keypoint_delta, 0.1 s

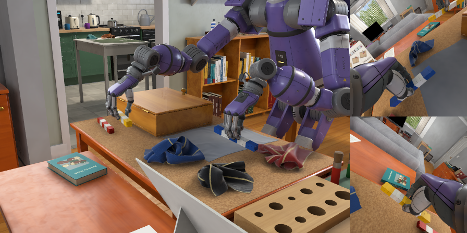R -189 356 1157, -3 100 -2, -87 -4 -50, 15, tips 15 29 125, 21 59 126, 4 58 125, -13 58 121. L 186 388 1050, 0 100 1, 79 -1 62, 15, tips 14 -30 124, 21 -60 125, 4 -60 125, -12 -56 121. Base. Camera 1239, 0 30 95, 100 1 0

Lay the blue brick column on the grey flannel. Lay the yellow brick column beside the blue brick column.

R505491504488499494514500507t501518495i499489496m500494498r500498499 L482500530487501491510501510t502483495i500511496m500505498r500501499 B500500500
